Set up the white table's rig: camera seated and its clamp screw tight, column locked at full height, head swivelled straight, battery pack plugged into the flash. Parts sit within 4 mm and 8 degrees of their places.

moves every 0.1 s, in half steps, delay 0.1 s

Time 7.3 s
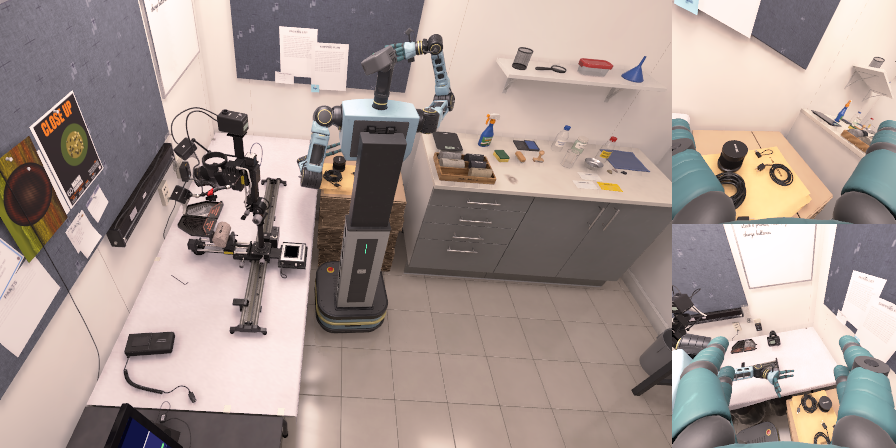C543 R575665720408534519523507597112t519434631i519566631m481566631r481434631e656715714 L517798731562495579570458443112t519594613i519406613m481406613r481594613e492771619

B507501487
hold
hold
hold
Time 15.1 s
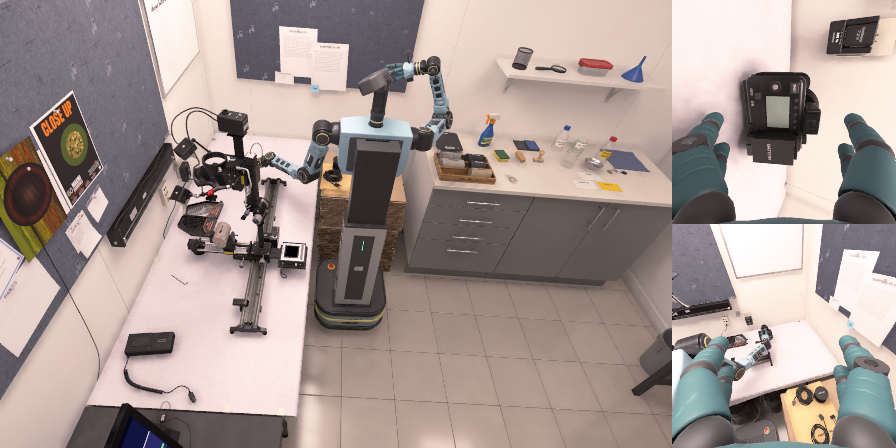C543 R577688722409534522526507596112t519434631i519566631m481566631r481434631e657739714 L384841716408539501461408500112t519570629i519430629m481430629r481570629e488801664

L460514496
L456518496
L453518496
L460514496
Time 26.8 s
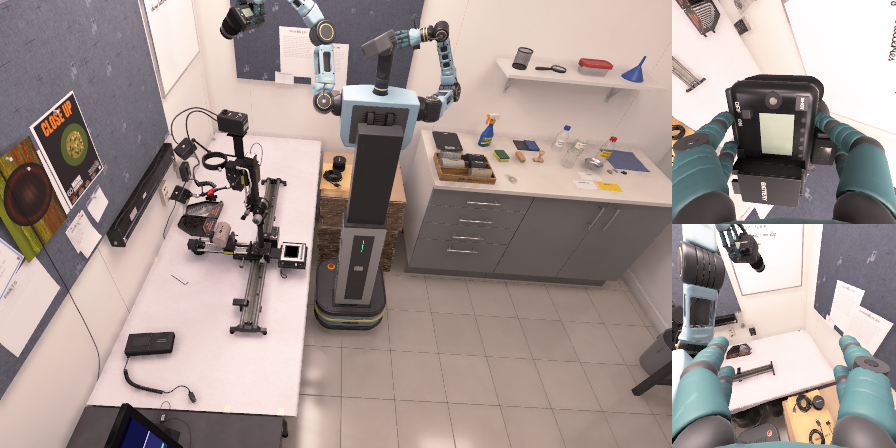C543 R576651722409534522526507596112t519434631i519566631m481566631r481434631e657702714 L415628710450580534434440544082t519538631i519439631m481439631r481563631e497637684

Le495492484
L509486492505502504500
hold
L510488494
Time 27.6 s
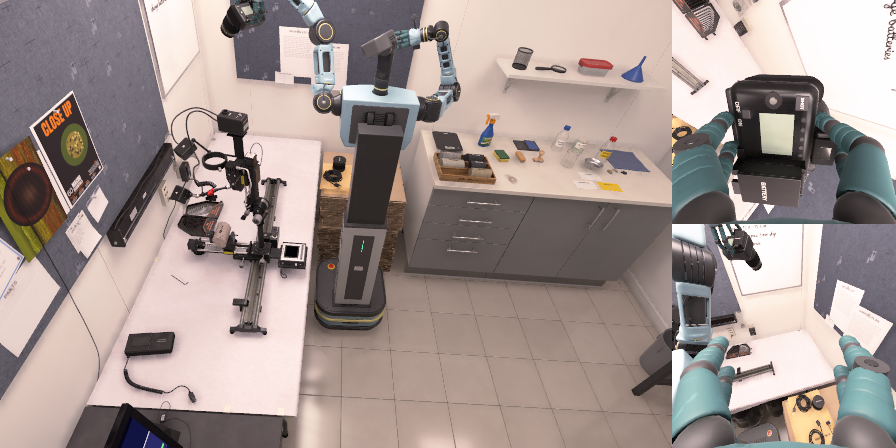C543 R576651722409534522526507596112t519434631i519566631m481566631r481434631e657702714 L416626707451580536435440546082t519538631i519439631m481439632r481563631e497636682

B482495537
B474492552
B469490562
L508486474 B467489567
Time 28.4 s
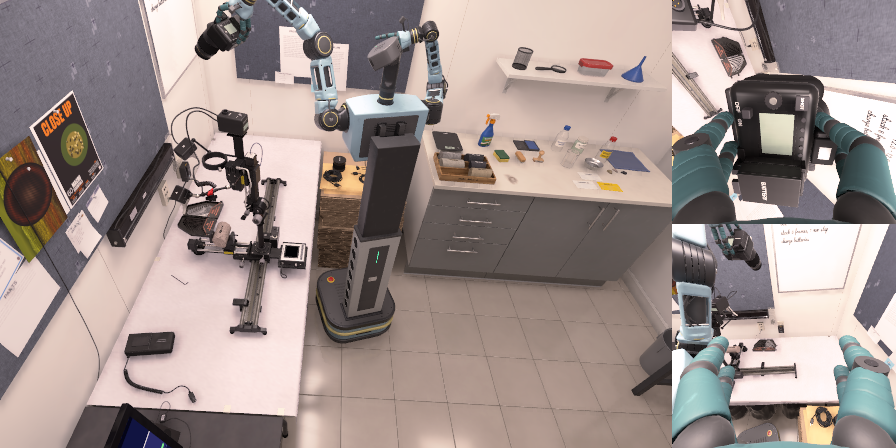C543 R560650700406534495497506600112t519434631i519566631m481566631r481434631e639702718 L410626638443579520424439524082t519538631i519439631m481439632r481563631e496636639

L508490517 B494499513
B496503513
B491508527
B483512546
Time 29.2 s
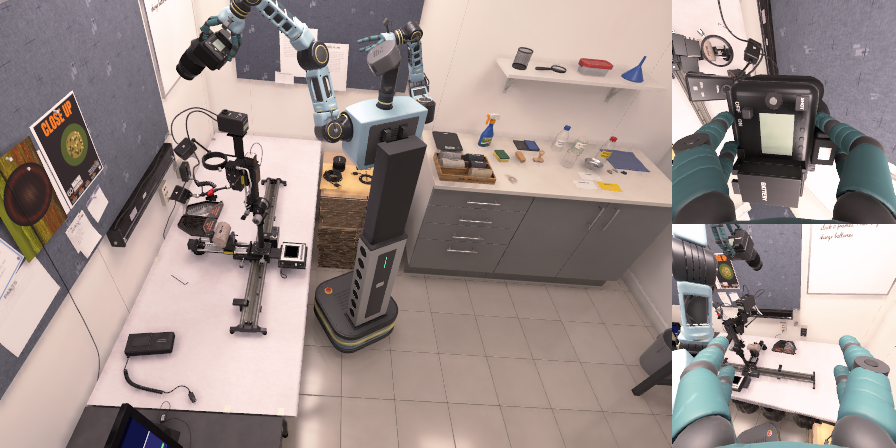C543 R539651682410534474474506596112t519434631i519566631m481566631r481434631e611701716 L408626588440580507420440506082t519538631i519439631m481439632r481563631e491636604

L516486522502500506500 B482512548
B488508532
hold
hold
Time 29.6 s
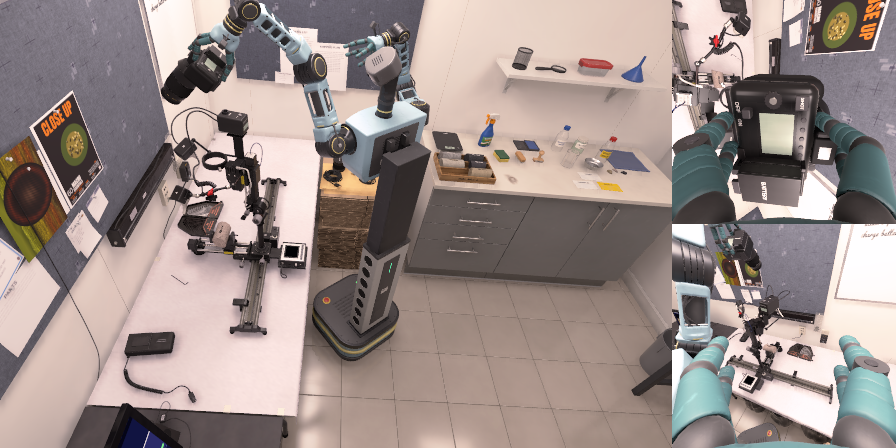C543 R529650669414534462462506592112t519434631i519566631m481566631r481434631e599702713 L411626559440580499420440496082t519538631i519439631m481439632r481563631e491636591

hold
hold
hold
hold
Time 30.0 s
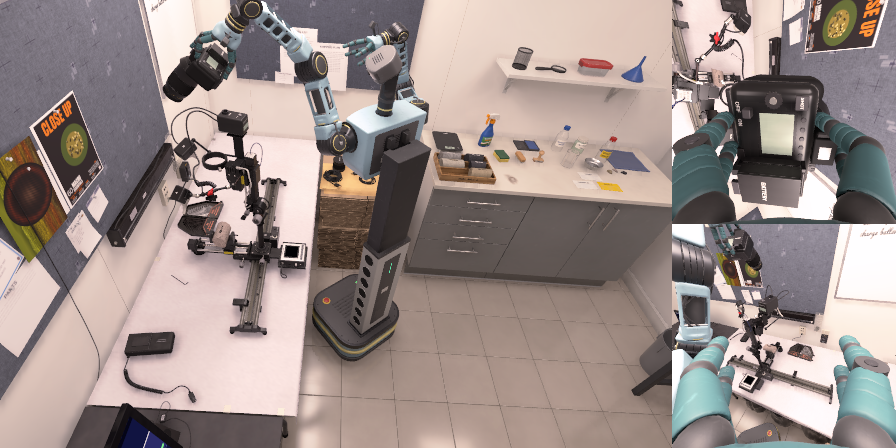C543 R530651672414534462462507592112t519434631i519566631m481566631r481434631e599702713 L411626563440580500420440496082t519538631i519439631m481439632r481563631e491636591

hold
hold
hold
hold
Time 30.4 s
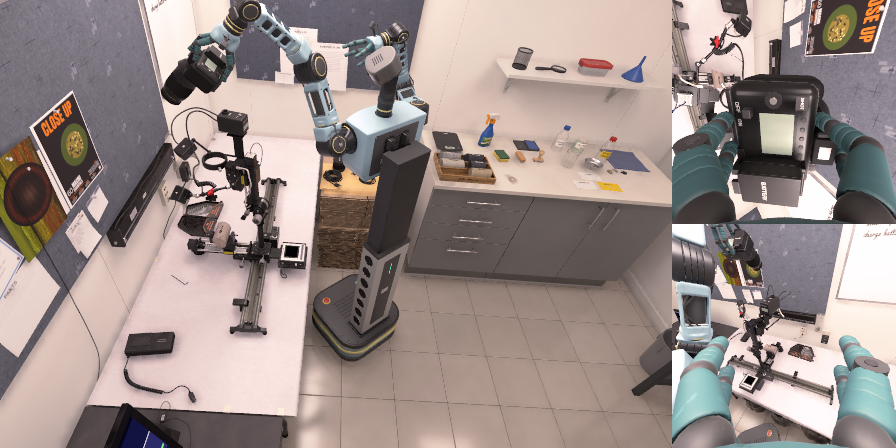C543 R529651669414534463462506592112t519434631i519566631m481566631r481434631e599702713 L411626560440580500420440496082t519538631i519439631m481439632r481563631e491636591

hold
hold
hold
R509498495 L515498492502502504500
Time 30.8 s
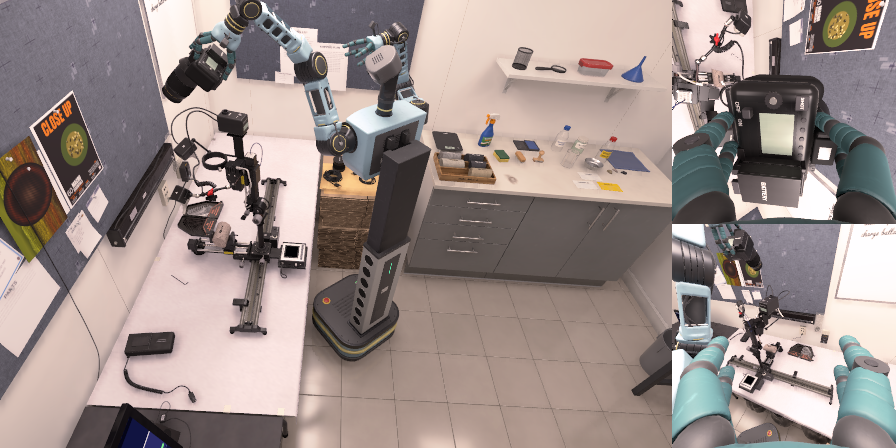C543 R529651671414534462462507592112t519434631i519566631m481566631r481434631e599702713 L411626562440580500420440496082t519538631i519439631m481439632r481563631e491636590

L521510492500506502500
L531532489500512496500
L542552483499516492500i500574484r500425487
L551574473499520488500
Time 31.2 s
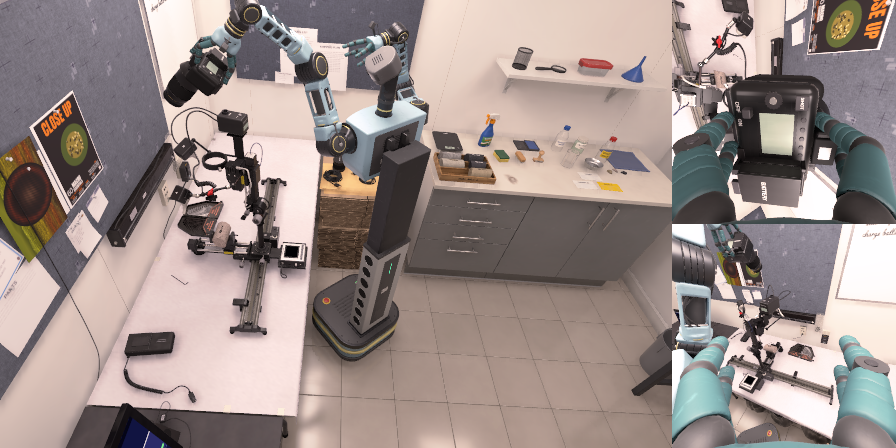C543 R529651670414534462462507592112t519434631i519566631m481566631r481434631e599702713 L413631560442581502419442499082t519538631i519439631m481439632r481563631e493636593

L554588464500524486500
L555596462500524484500
L550598465500524482500
L539598478500520482500
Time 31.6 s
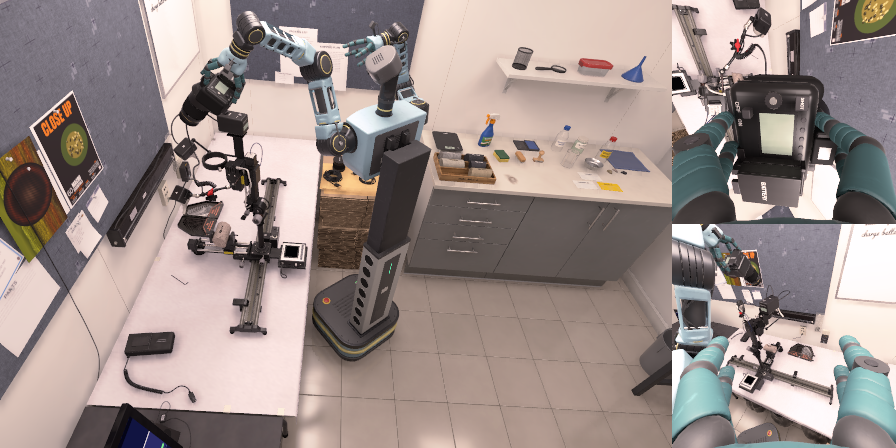C543 R530651670414534462462507592112t519434631i519566631m481566631r481434631e599702713 L420647555451587509414450511082t519538631i519439631m481439632r481563631e496636596

L523594496498516482500
L504586517498510482500
L490574535496504479500
L483558548496502479500e467524525
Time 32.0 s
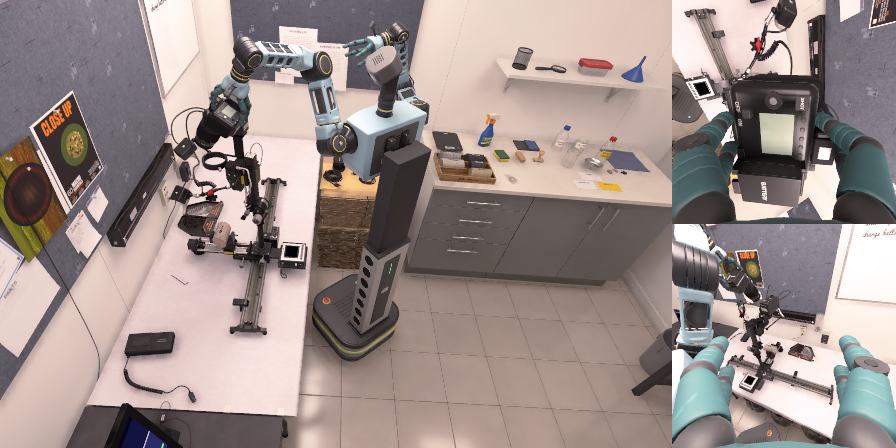C543 R530651670414534462462507592112t519434631i519566631m481566631r481434631e599702713 L422665554464592511410462520082t519538631i519439631m481439632r481563631e493639601

L478542556496500479500e467524523
L478528558496500479500e468524517
L480518554496500481500e465520510
L483512544498500484500e465518504
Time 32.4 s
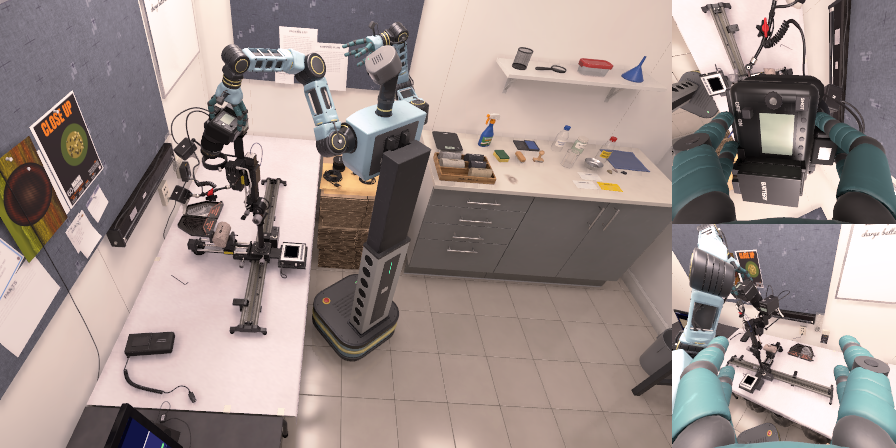C543 R529651671414534463462507592112t519434631i519566631m481566631r481434631e599702713 L417674563477597508405476521082t519538631i519440631m481439632r481563631e487644605

L484508532499500488500e466514498
L490504521499500492500e470510495
L495498511501500494500e479506494
L502494504500500498500e489502493
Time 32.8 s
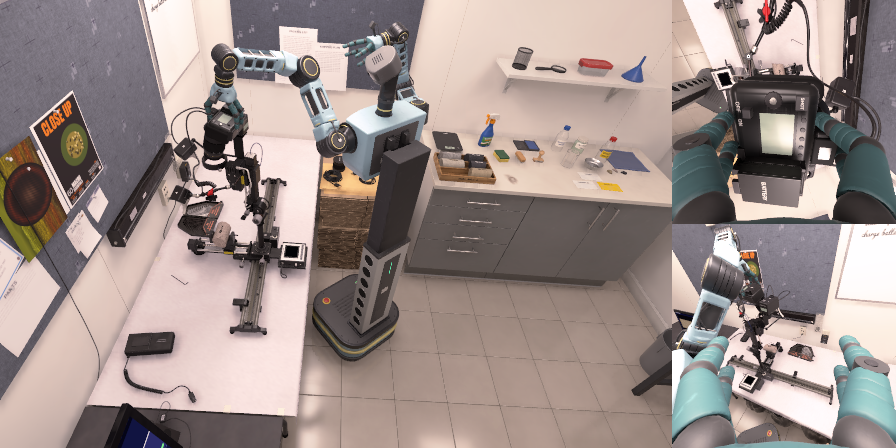C543 R529651671414534463462507592112t519434631i519566631m481566631r481434631e599702713 L413678569486599506403485522082t519538631i519440631m481439632r481563631e483646605

Le495498493
L508488499502500502500
hold
hold
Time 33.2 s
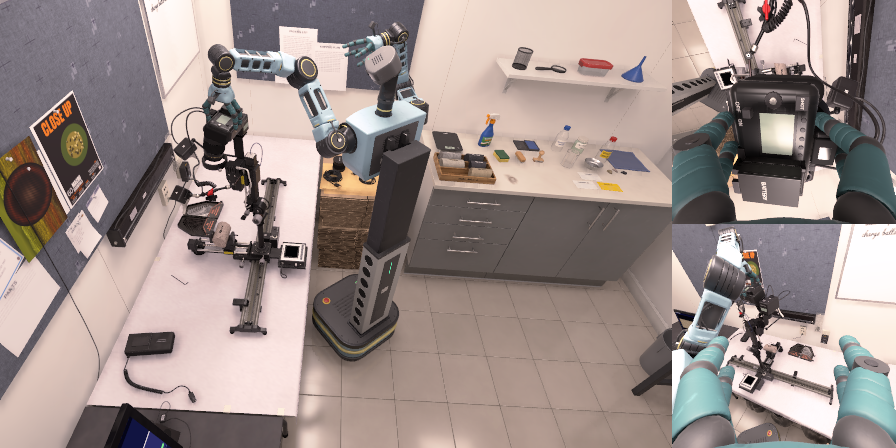C543 R529651670414534462462507592112t519434631i519566631m481566631r481434631e599702713 L413679569488599506403487522082t519538631i519440631m481439632r481563631e482646605

hold
L508486501502500500500
hold
hold
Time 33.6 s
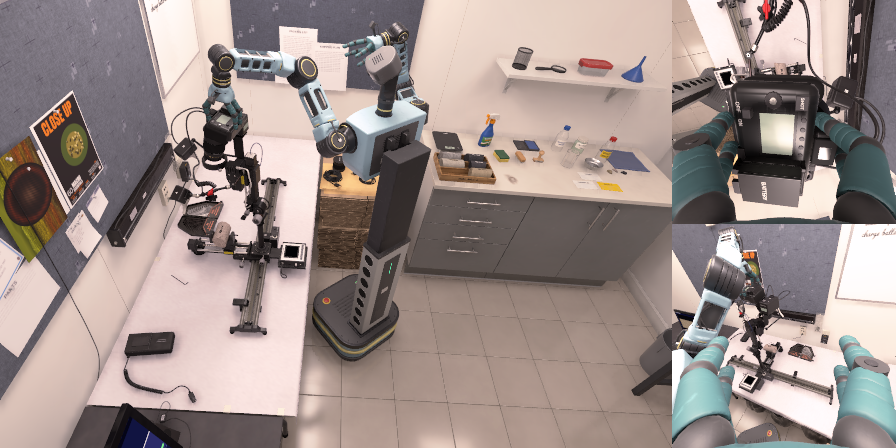C543 R529651671414534462462507592112t519434631i519566631m481566631r481434631e599702713 L413679569488599506403487521082t519538631i519440631m481439632r481563631e482646604

L510486499
hold
hold
hold
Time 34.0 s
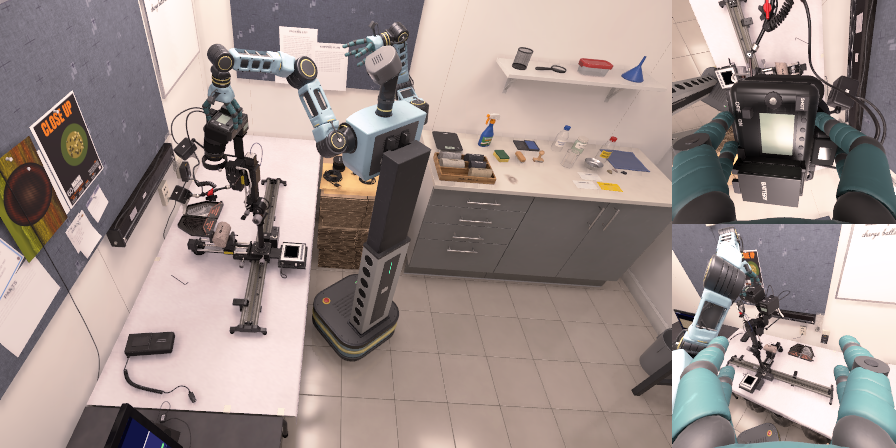C543 R529651671414534462462507592112t519434631i519566631m481566631r481434631e599702713 L413678569489599506403488521082t519538631i519440631m481439632r481563631e482646604

hold
L512486501
L514486502
hold
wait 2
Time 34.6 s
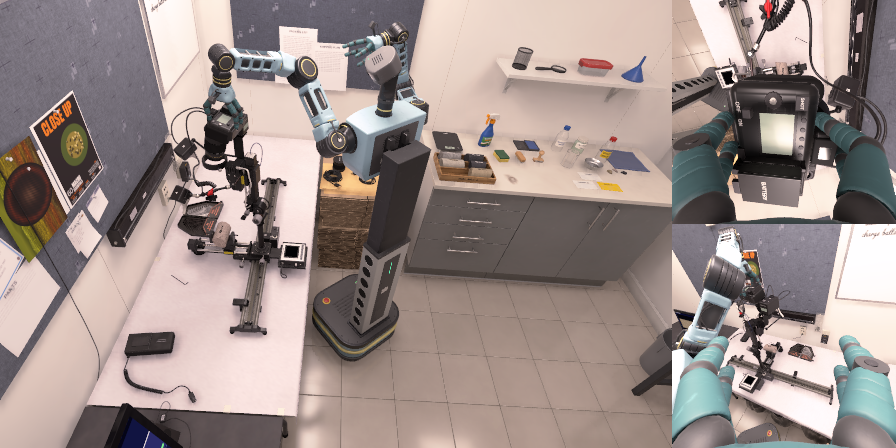C543 R529651671414534462462507592112t519434631i519566631m481566631r481434631e599702713 L413678569489599506403488521082t519538631i519440631m481439632r481563631e483646605

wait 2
L508488499
L508490499
L508494499
L506498499500500502500
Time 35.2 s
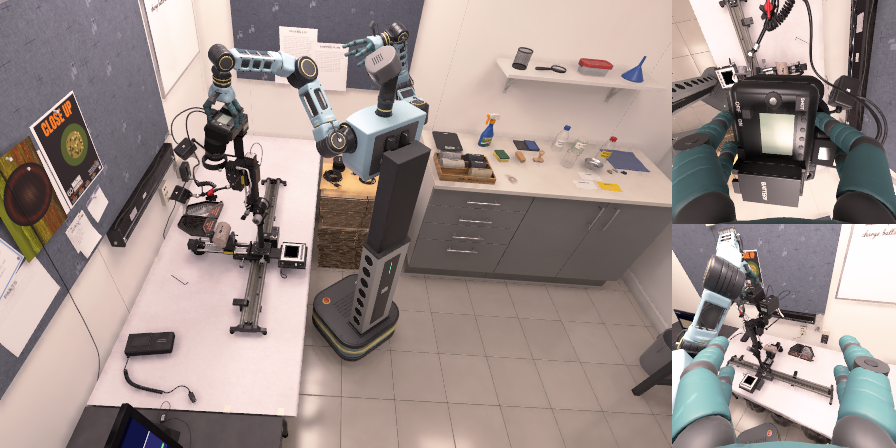C543 R529651671414534462462507592112t519434631i519566631m481566631r481434631e599702713 L413679569489599506403488521082t519538631i519440631m481439632r481563631e483646605

L506500499
L504500498
L504500498
L504500500500500500500
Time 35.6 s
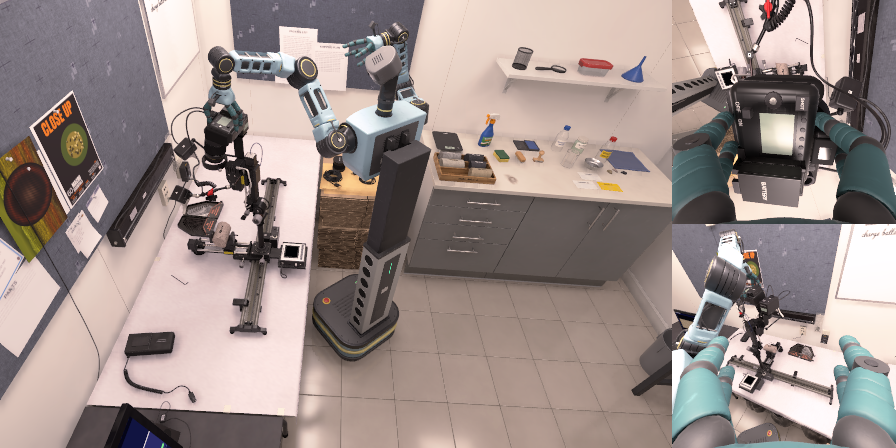C543 R529651671414534462462507592112t519434631i519566631m481566631r481434631e599702713 L413681569489599505403488522082t519538631i519440631m481439632r481563631e482647605

L506502501
L506502501
L504502500
L504500500502500500500
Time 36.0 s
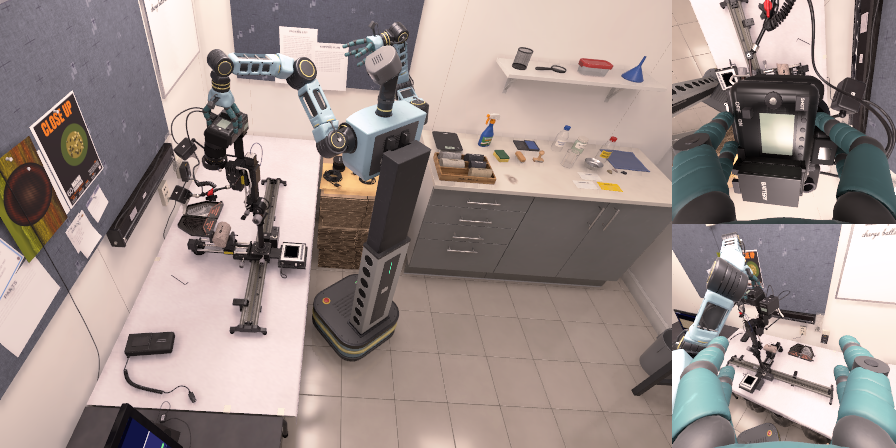C543 R529651671414534462462507592112t519434631i519566631m481566631r481434631e599702713 L412684569490599505403489522082t519538631i519440631m481439632r481563631e481648606

L504500500
L504500500
L502500502
L500498502
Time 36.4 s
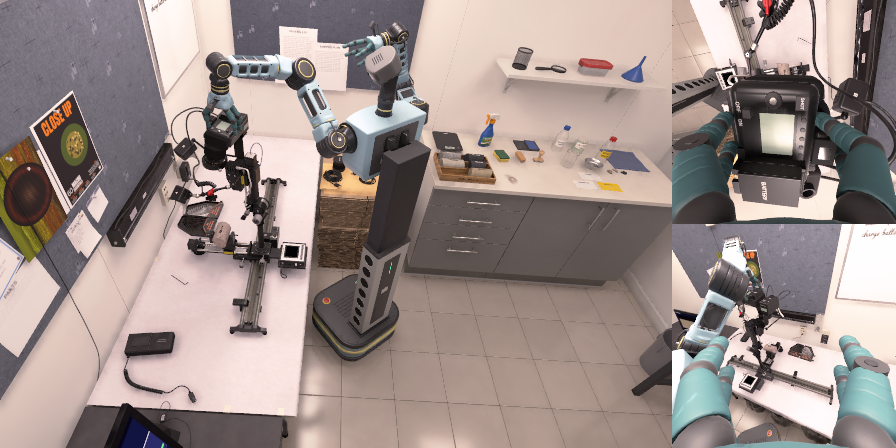C543 R529651670414534462462507592112t519434631i519566631m481566631r481434631e599702713 L411686569491599505403490522082t519538631i519440631m481439632r481563631e480649606

L500498502
L502498502
L502498500
L504500500
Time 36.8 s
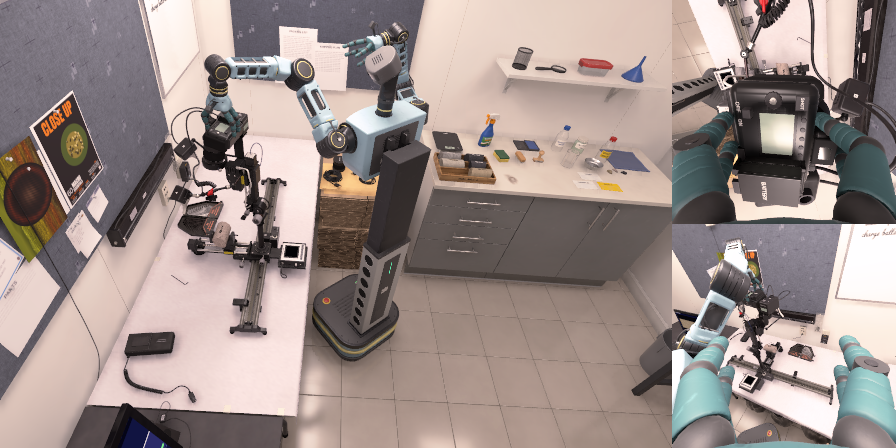C543 R529651671414534462462507592112t519434631i519566631m481566631r481434631e599702713 L410688570491599505403490522082t519538631i519440631m481439632r481563631e479649606

L506500501
L508498499
L512496499
L516494498
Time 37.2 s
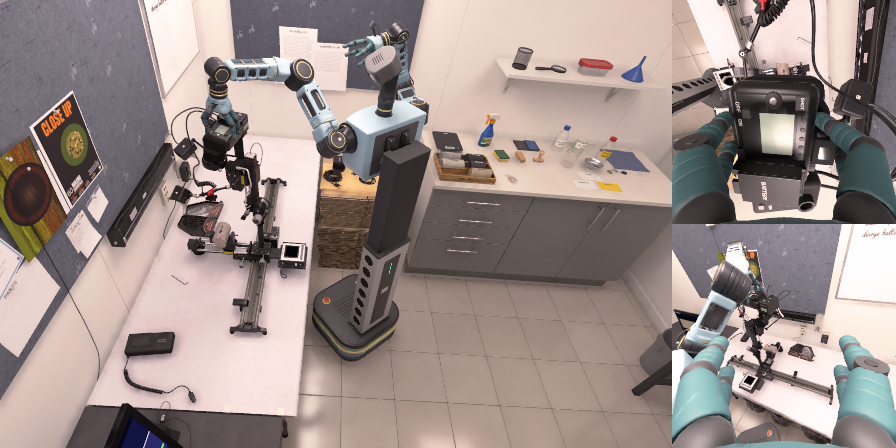C543 R529651671414534462462507592112t519434631i519566631m481566631r481434631e599702713 L410690570491599505403490522082t519538631i519440631m481439632r481563631e479650607

L516496498
L514496500500500500500
L508498501500500498500
L502498500500500496500
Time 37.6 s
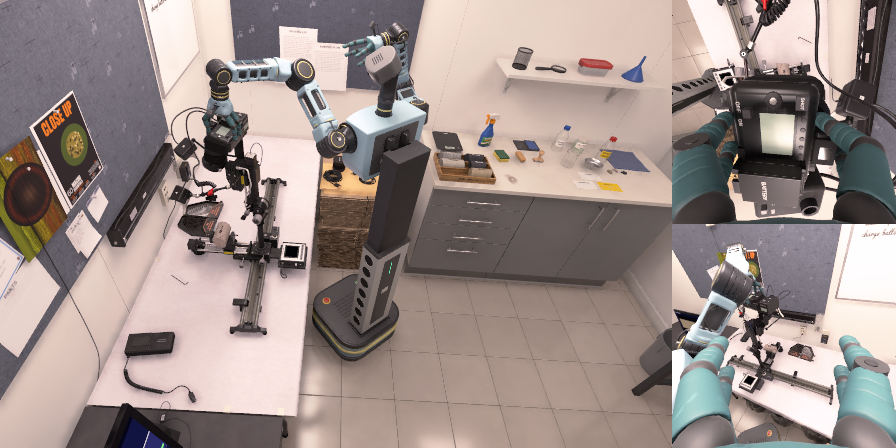C543 R530651671414534462462507592112t519434631i519566631m481566631r481434631e599702713 L411691570491599505403490522082t519538631i519440631m481439632r481563631e480650608

L500500500501500494500
L500498500501500494500
L502496502499500494500
L504492500
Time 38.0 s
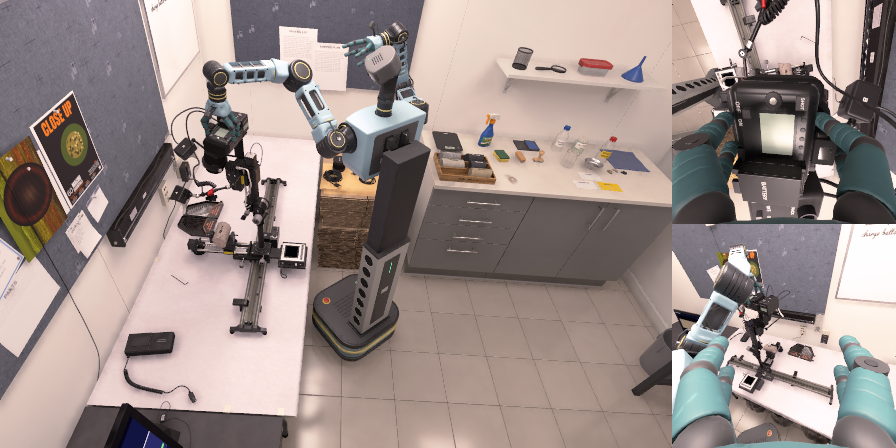C543 R529651670414534462462507592112t519434631i519566631m481566631r481434631e599702713 L409693570495600504403494522082t519538631i519440631m481439632r481563631e478651607

hold
hold
L510488499
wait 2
L504492500500500498500
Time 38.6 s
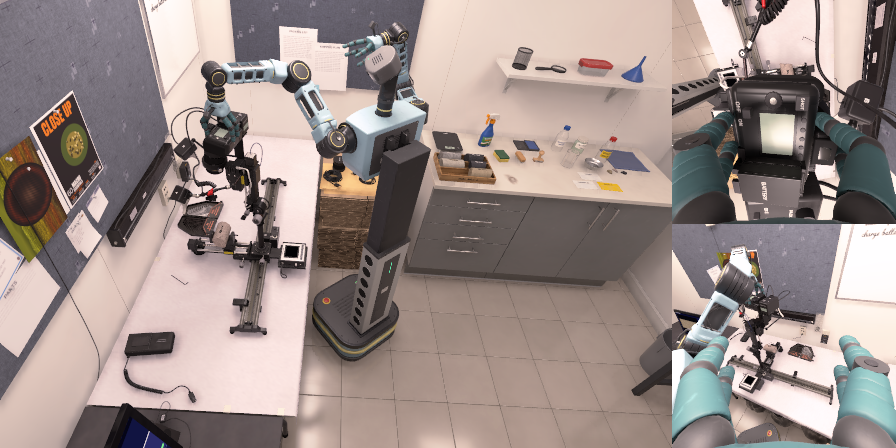C543 R529651671414534462462507592112t519434631i519566631m481566631r481434631e599702713 L409693570495600504403495522082t519538631i519440631m481439632r481563631e477652607

L500496502499500494500
L490502503497500488500
L481508506498500482500
L479518506498500482500
